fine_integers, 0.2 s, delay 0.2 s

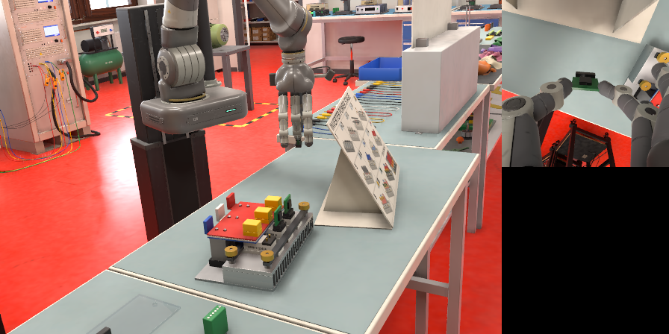R 451 116 211, 0 1 -100, 73 -68 -1, 34, tips 0 -30 175, 30 95 176, 0 27 177, -30 94 176. Base. Camera 1519 -767 606, -78 53 -34, 58 81 -8
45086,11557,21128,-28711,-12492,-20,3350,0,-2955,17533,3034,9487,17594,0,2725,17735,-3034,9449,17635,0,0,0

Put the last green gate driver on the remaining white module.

51938,2118,21812,-29342,-11283,-52,1883,0,-948,16871,3034,9448,17611,0,-343,16558,-3034,9514,17652,17,0,-3
